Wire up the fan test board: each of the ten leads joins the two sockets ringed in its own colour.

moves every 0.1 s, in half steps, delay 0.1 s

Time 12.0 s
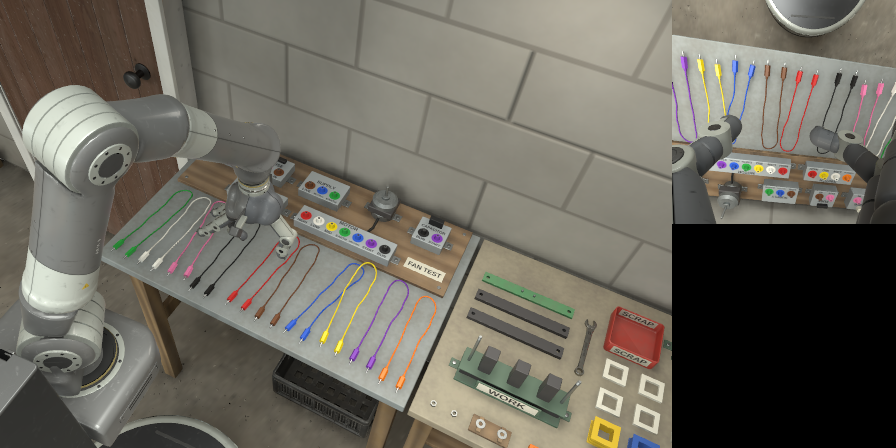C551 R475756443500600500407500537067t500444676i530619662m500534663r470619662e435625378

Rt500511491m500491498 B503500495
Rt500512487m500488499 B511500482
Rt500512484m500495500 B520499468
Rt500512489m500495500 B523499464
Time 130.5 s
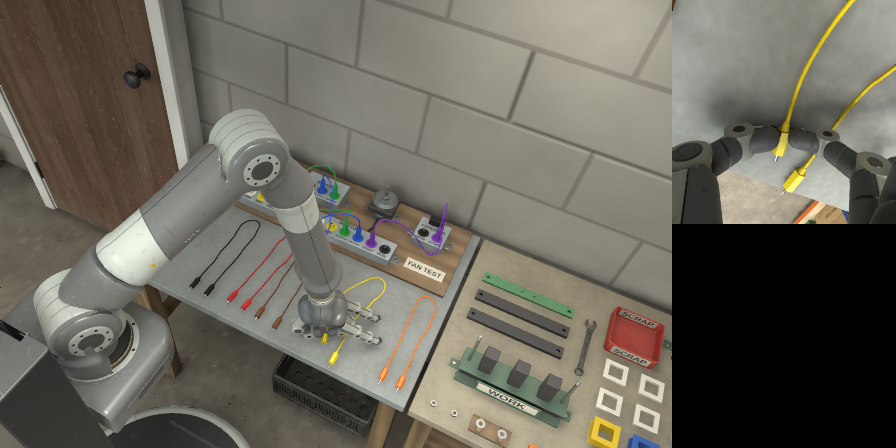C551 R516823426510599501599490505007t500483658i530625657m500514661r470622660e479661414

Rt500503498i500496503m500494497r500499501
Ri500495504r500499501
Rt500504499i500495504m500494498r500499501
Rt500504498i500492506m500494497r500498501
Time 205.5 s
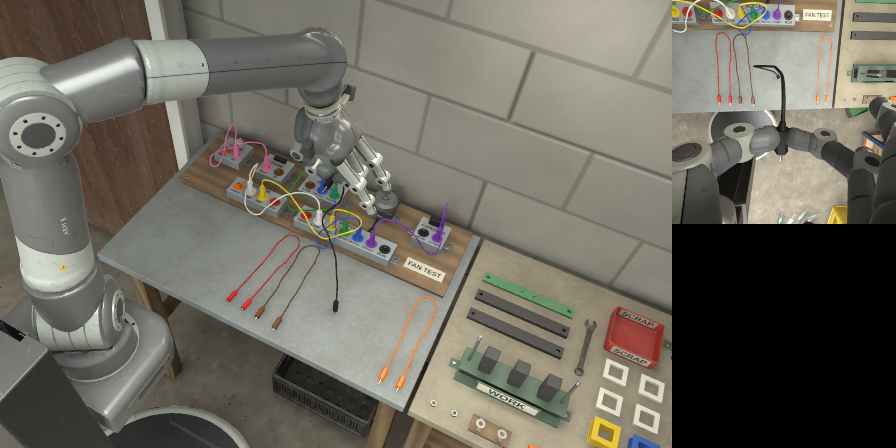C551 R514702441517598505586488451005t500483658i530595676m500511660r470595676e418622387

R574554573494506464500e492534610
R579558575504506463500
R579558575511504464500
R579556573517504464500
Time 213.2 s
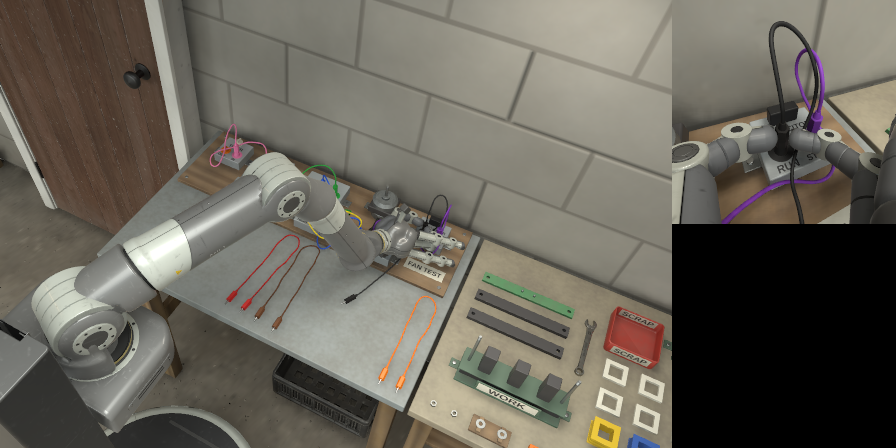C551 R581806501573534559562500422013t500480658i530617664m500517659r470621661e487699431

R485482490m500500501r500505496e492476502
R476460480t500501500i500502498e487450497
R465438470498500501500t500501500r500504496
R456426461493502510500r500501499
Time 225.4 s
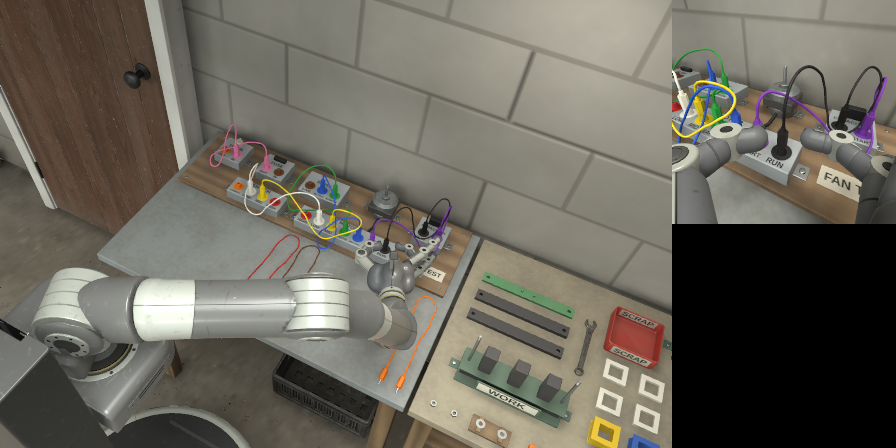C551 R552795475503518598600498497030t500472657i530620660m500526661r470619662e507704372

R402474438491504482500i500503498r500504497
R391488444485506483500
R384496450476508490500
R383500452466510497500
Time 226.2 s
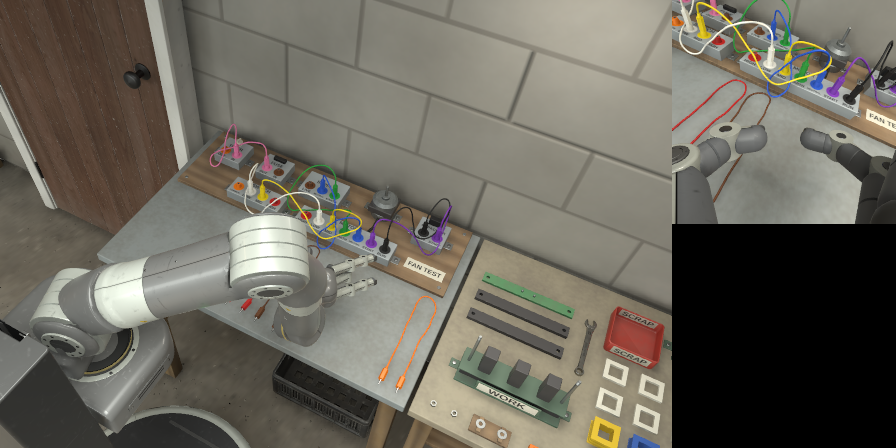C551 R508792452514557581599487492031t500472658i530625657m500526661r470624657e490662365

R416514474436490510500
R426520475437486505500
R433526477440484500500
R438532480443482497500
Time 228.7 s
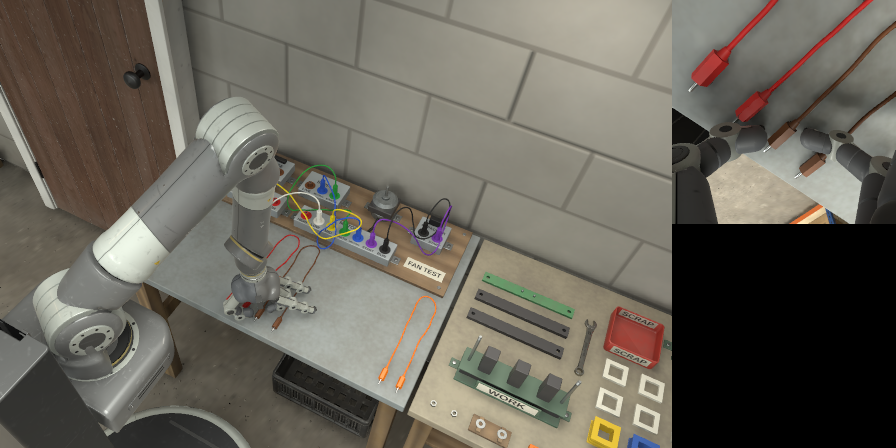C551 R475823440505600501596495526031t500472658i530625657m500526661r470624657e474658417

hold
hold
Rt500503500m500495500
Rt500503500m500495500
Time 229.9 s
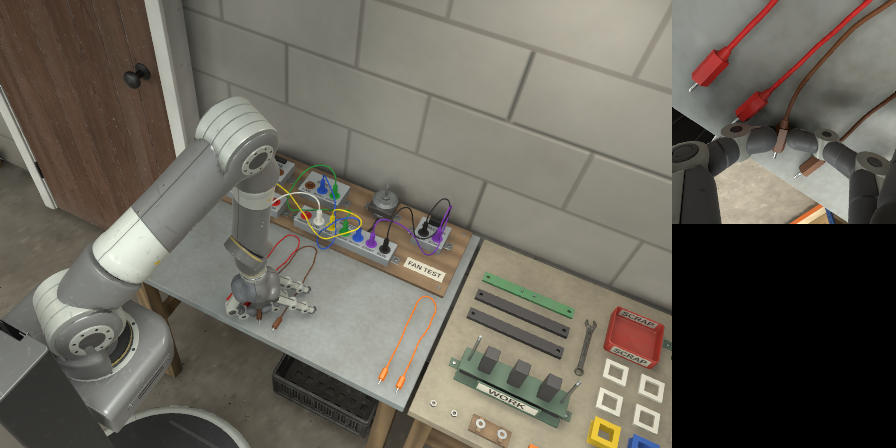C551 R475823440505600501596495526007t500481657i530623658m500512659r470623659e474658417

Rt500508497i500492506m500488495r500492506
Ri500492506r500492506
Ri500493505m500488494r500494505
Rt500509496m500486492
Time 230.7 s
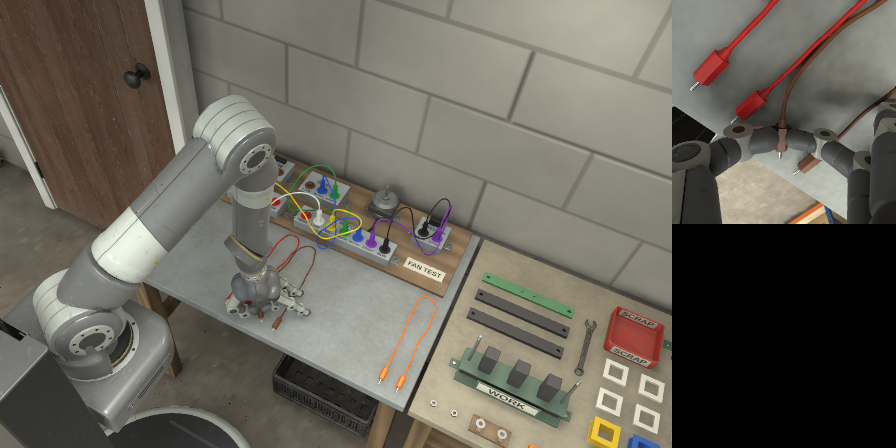C551 R475821440505600501596495526005t500483657i530603673m500511660r470607670e473657416

R499454502502500501500m500485492r500496502
R500430506506504500500r500495503
R500406516511508501500
R500394531517512501500
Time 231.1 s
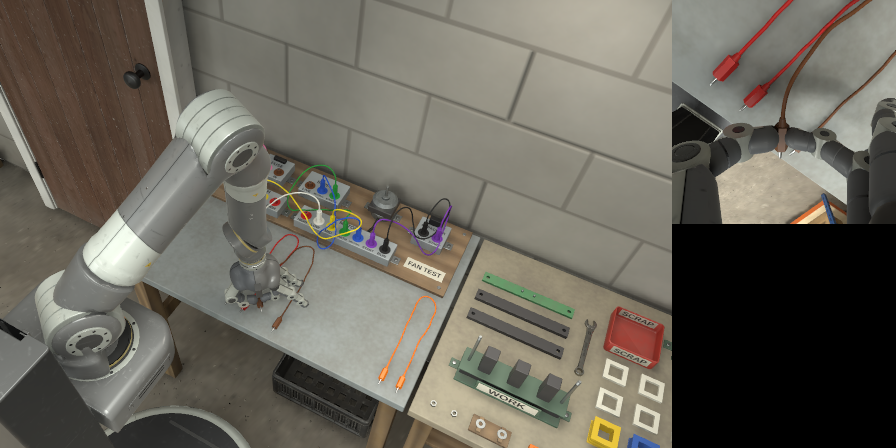C551 R475809441505600505597494524005t500483658i530602674m500511660r470602673e469648408

R501392549523514500500
R501398568526514497500e455454430
R502414587527512494500e456466462
R501434599527510494500e452476505
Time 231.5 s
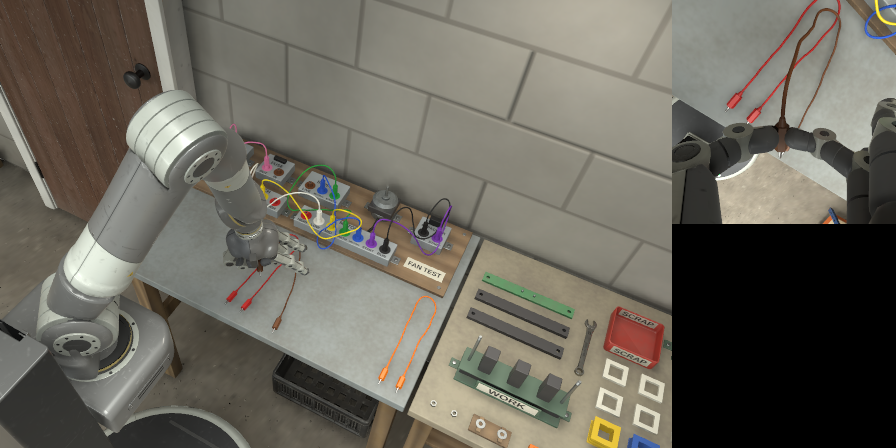C551 R475786454509597521599488512005t500483658i530602674m500511661r470600675e460635390

R501452599525506493500e452484530
R500472575519502493500e462490536
R500486552512500492500e465494537
R501490541511498495500e461494540
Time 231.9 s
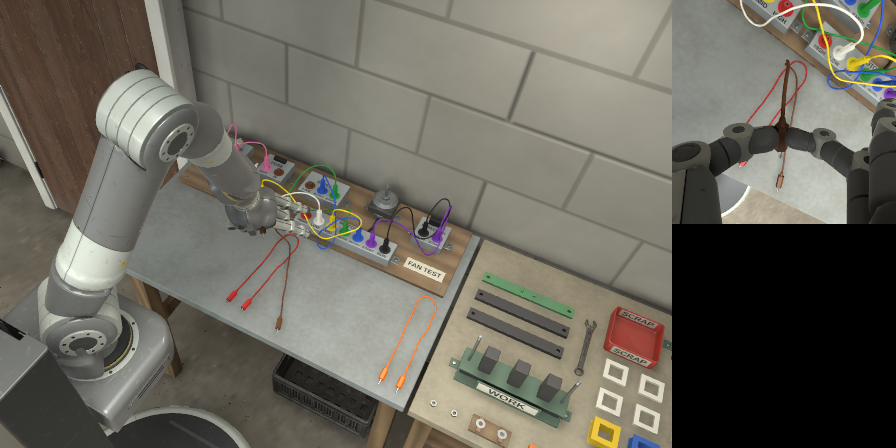C551 R475777472515592535598481506005t500483658i530602674m500511661r470600675e450631394

R501492533509498495500e460494536
R501494527507500496500
R500496523505500496500
R501496525505498496500
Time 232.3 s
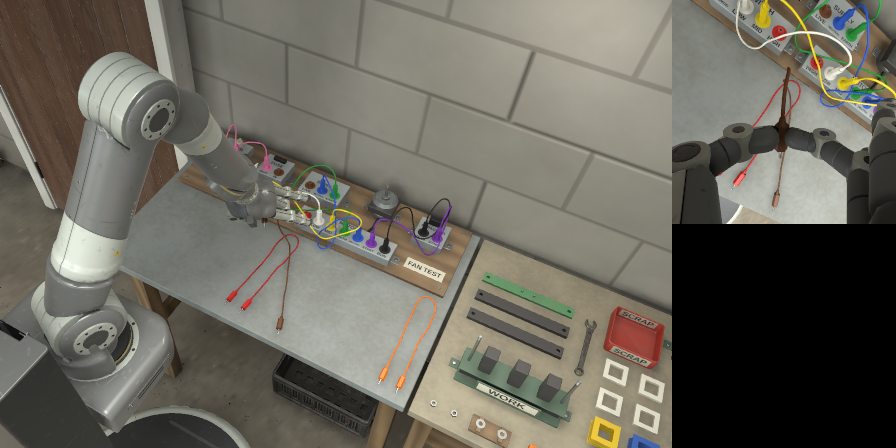C551 R475776480518590541597478506005t500483658i530602674m500511661r470600675e442630402

R500496529505498496500
R500496529505498496500
R502496543509496493500
R504496572516490491500e464518556
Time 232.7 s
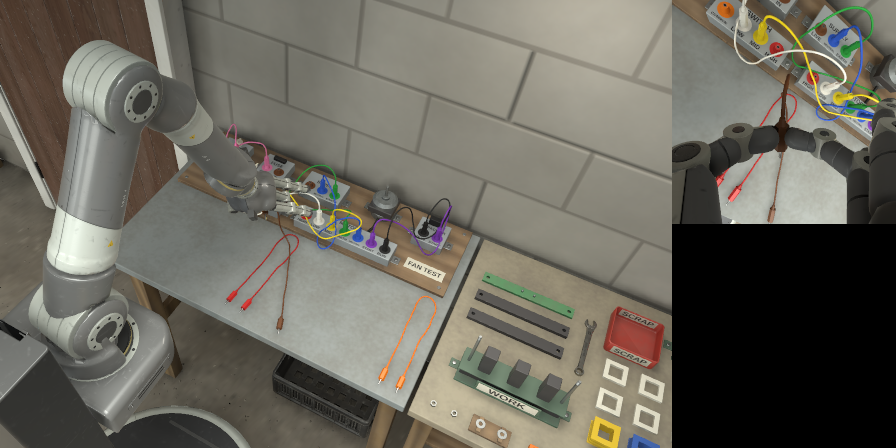C551 R476775486519587545597476507005t500483658i530602674m500511661r470600675e435631409

R503494601521486492500e478526562
R505494615524484495500e502534560
R506494623529480500500
R508496624532480510500
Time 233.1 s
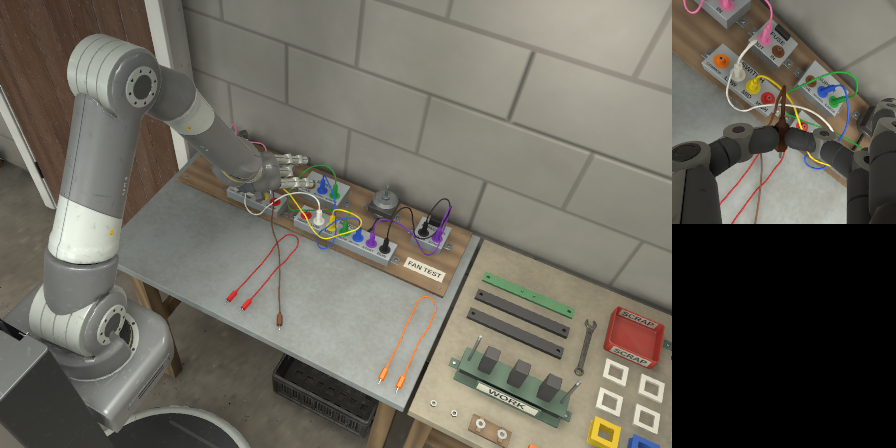C551 R476774509517578560594470513005t500483658i530602674m500511661r470600675e432636422

R509498628532482518500
R509498628534484526500e584570541
R508506623533486530500e587584542
R507534600531488531500e589600543
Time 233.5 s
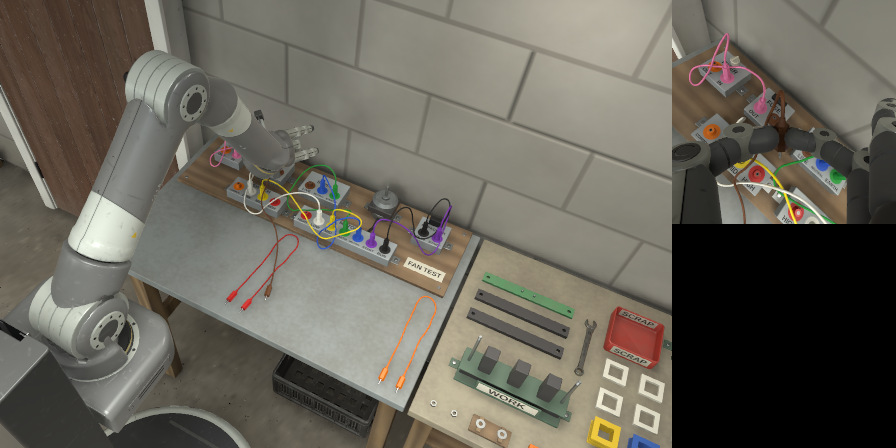C551 R478773537498563578596480519005t500483658i530602674m500511661r470600675e446648432

R507560577529492529500
R506582557527494528500
R503598539522496525500
R502596522516498518500
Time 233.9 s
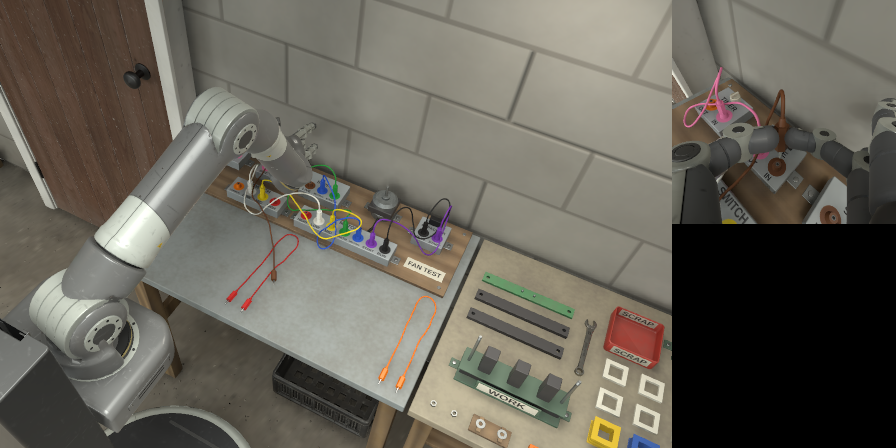C551 R478787554481545587597495524005t500483658i530602674m500511661r470600675e464672441

R501578512
R502548506505502503500
R500520500
hold
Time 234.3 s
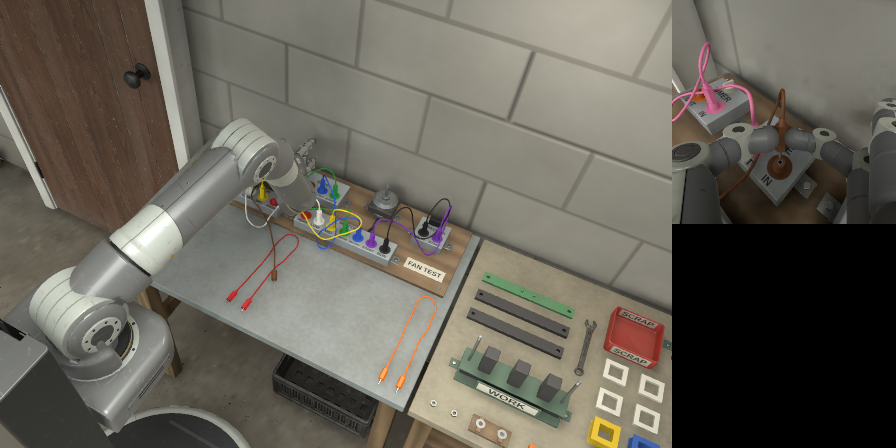C551 R478802556478539589597500524005t500483658i530602674m500511661r470600675e472692444

hold
R500500500
R500504500
R500510500
R498512501
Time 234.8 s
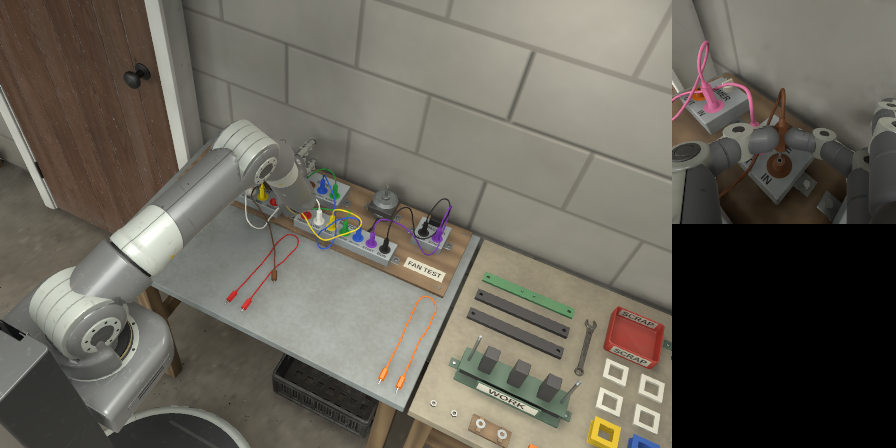C551 R478802556478539589597500524005t500483658i530602674m500511661r470600675e472692444

R499510502
R501508502
R500506500
R501504498
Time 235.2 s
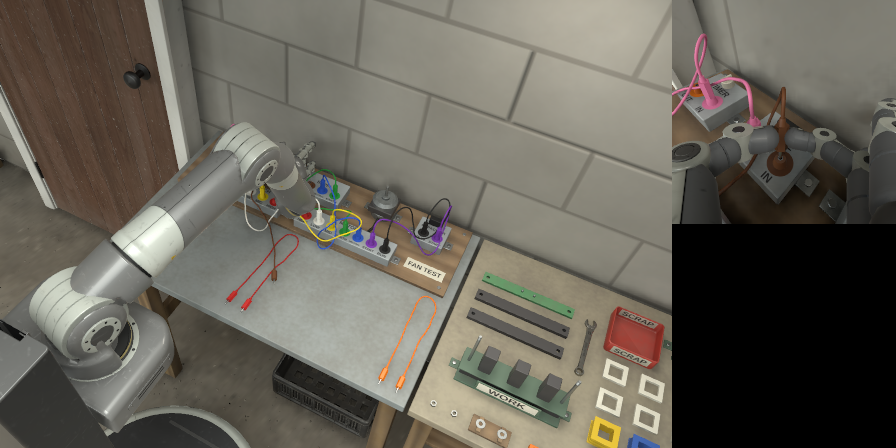C551 R478804557478539589597500524005t500483658i530602674m500511661r470600675e473695445

R502504493
R503504489e498494499
R504502486t500510495i500506496m500485491
R504502484
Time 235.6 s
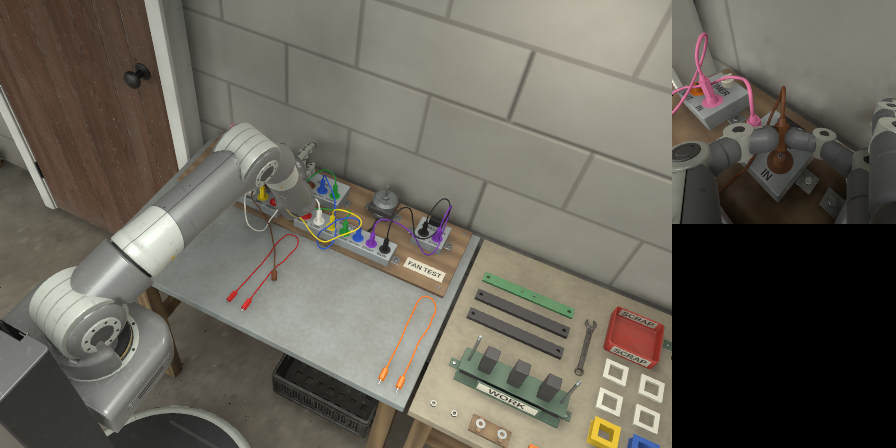C551 R478804556478539589597500524005t500483658i530602674m500511661r470600675e472694445

R504502484
R504504486
hold
R502502493t500511494m500483489
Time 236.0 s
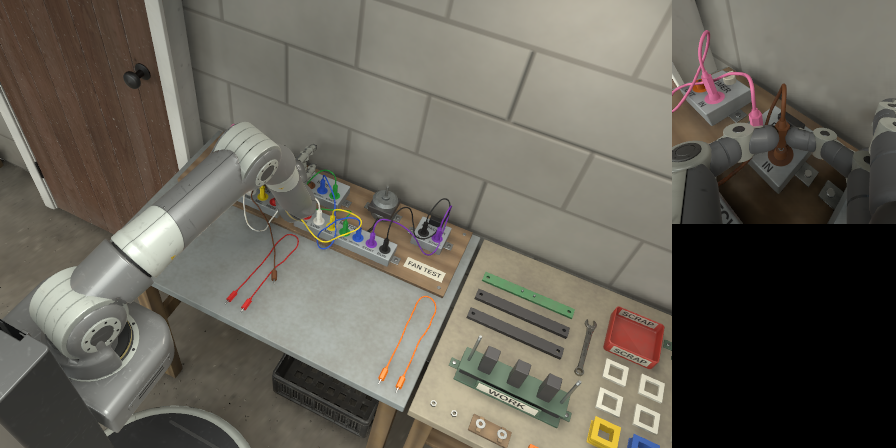C551 R479804554478539590597500524006t500483659i530603674m500512662r470600675e473694444

hold
hold
hold
hold
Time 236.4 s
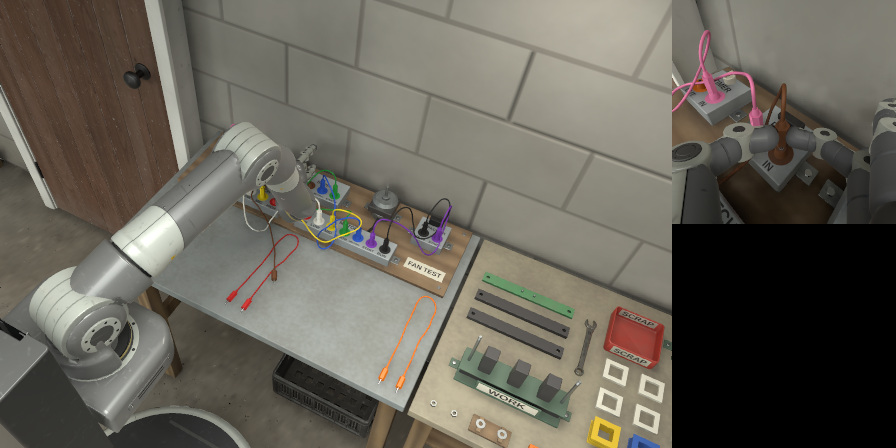C551 R479804554478539590597500524005t500483659i530603673m500512662r470600675e473694444

hold
R502504493t500513492i500506496m500480487r500500499
Rt500519488m500471479r500501499
R504508491t500521486m500468475r500499500
R504510491499498498500r500497501
R504512491499498496500t500521485i500504497m500467474r500496502
R504516491499500496500r500496502
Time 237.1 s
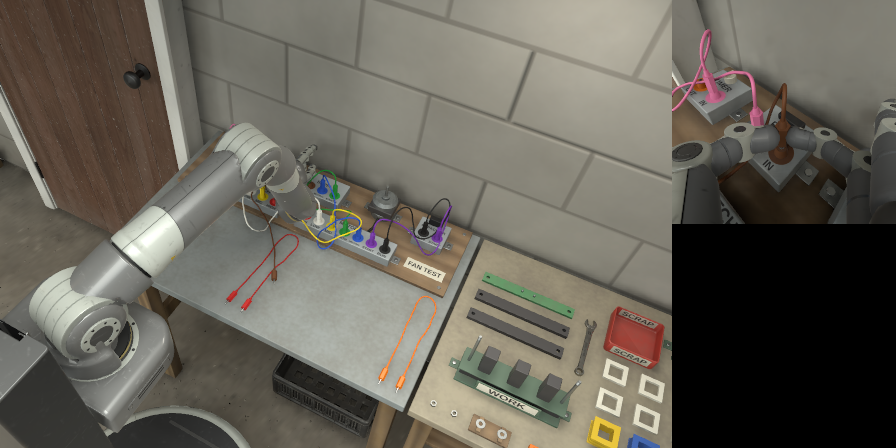C551 R479804553478538590597499524005t500483659i530604673m500512662r470599674e473694444

R504518491499500496500
R506520490499498496500
R506520490499500496500
R506524492499500496500
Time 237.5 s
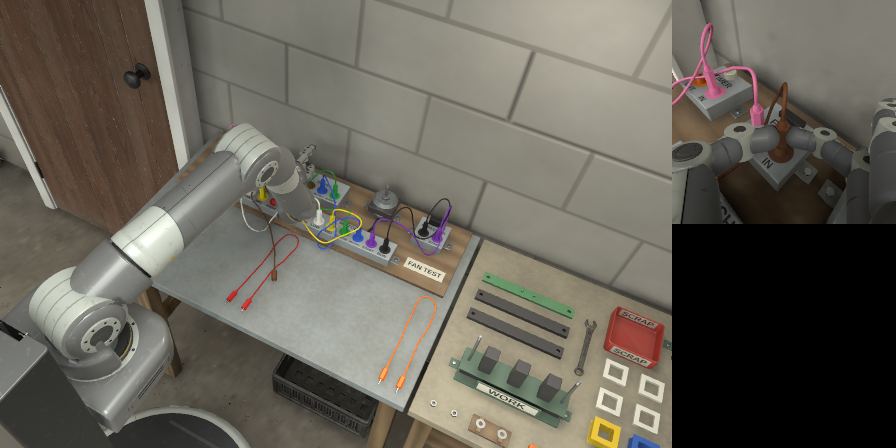C551 R478805553477539589597496526005t500483659i530602674m500512662r470596676e473695444

R506526490499500496500
R506526490499500496500
R506524490
R506520490
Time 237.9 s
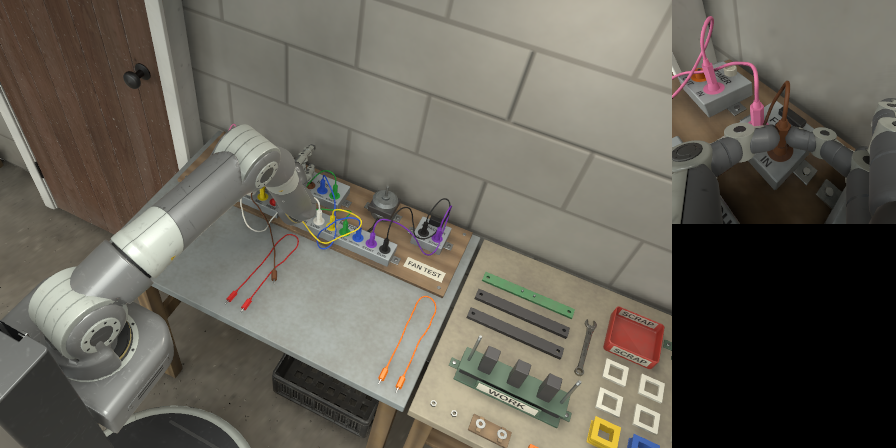C551 R478807553478539590596493527005t500483659i530602674m500512662r470595676e473696445

R506514490
R506510490
R506508490
hold
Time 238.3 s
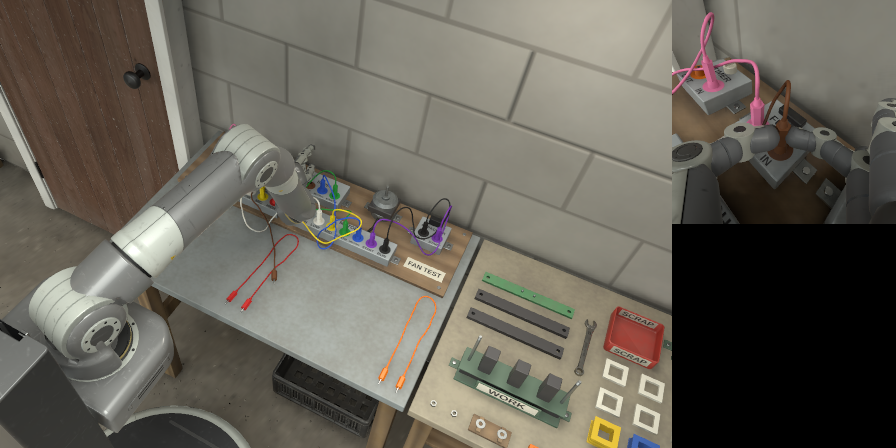C551 R478807553478539589596492527005t500483659i530602674m500512662r470595677e473696445

hold
R503502495t500520487i500503498m500470477r500503498
R502498499t500511492i500514490m500483487r500508496
Rt500501497i500521484m500499495r500517491
R502494499t500497499i500519486m500506498r500528482
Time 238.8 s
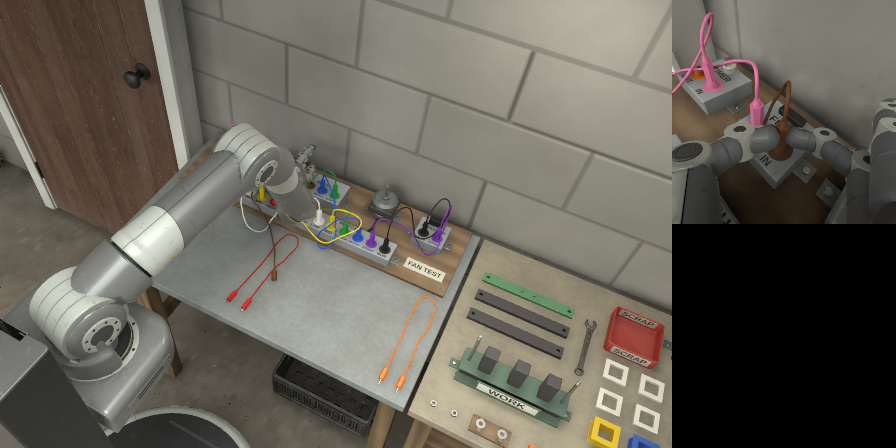C551 R478807554478539589596492527005t500483659i530605672m500512662r470596676e472695445

R502482499t500497499m500506499r500526481
R500470500t500497499i500507494m500506500r500515488
R499476504i500505496m500503500
R498486507i500505496m500501500
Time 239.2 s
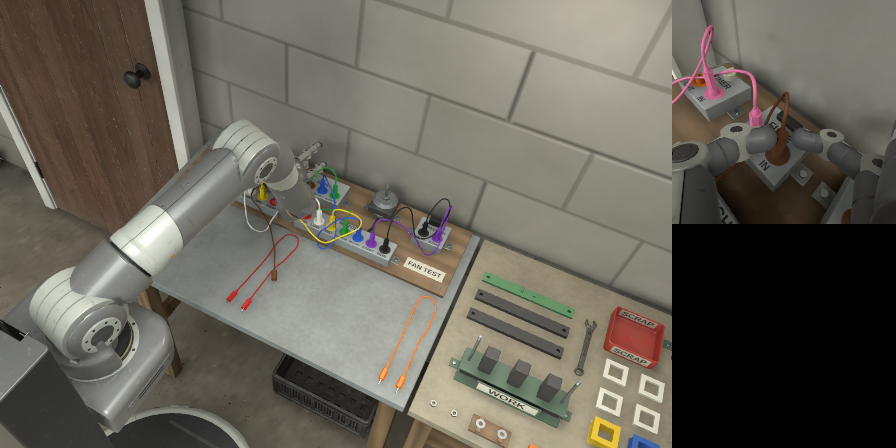C551 R479803554479539589596493526014t500480658i530618663m500518660r470624657e472692444

R499496504m500499500
R501498502i500505496
hold
hold
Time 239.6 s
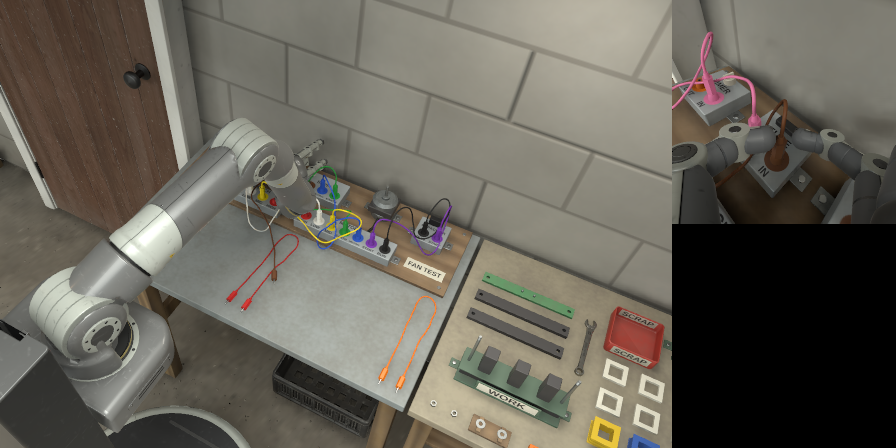C551 R479802555478539589596493526014t500480657i530623659m500518660r470625656e472691444

Rt500503500m500496500
Rt500504500m500495500
Rt500504500
Rt500504500m500495500
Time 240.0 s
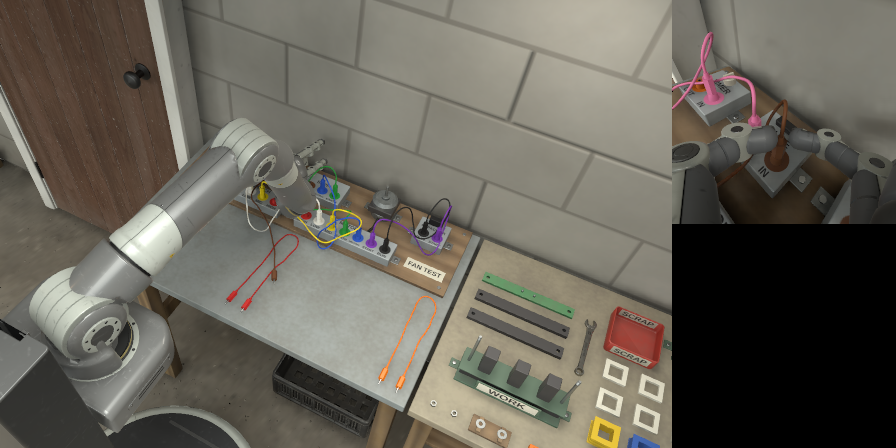C551 R479802555478539589596493526008t500482657i530625657m500514660r470625656e472691444

Rt500498500m500495500
Rt500498500m500495500
Rm500495500
Rm500495500
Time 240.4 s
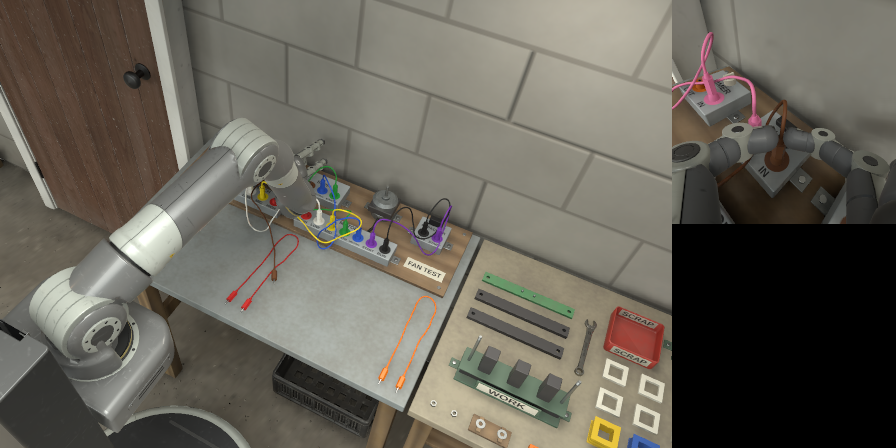C551 R479802555478539589596493526004t500482658i530625657m500509660r470625656e472691444

Rt500505499i500499501m500494497r500498502
Rt500512495i500495504m500486491r500493506
Rt500517491i500493506m500479484r500493506
Rt500517490i500493506m500477484r500492506
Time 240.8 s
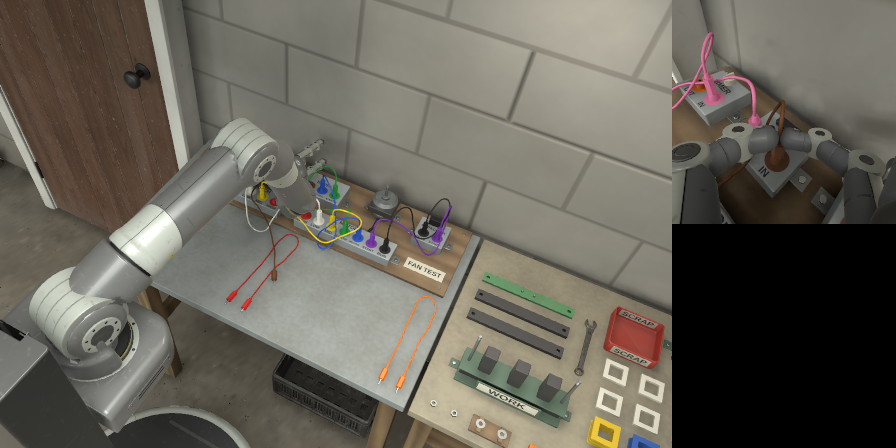C551 R478802555478539589596494526000t500483658i530622659m500506660r470621660e472691444

Rt500518489i500492506m500475482r500492506
Rt500520487i500492506m500473480r500492506
Rt500521487i500492506m500472479r500492505
Ri500492505r500492505
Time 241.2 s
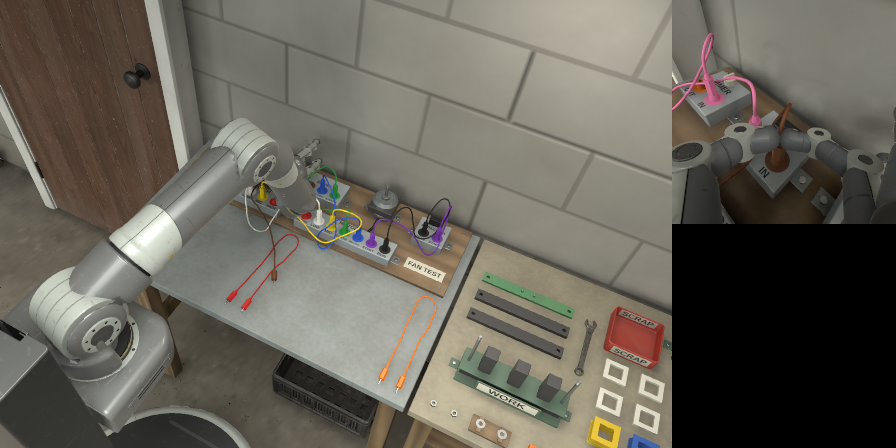C551 R478802555478539589596494526000t500484658i530613667m500506659r470612667e472691444

Ri500492505r500492505
R499512498t500517489i500495503m500475482r500492505
R498516501t500515491i500495503m500478485r500492505
R498520499t500513492i500497501m500481487r500495502
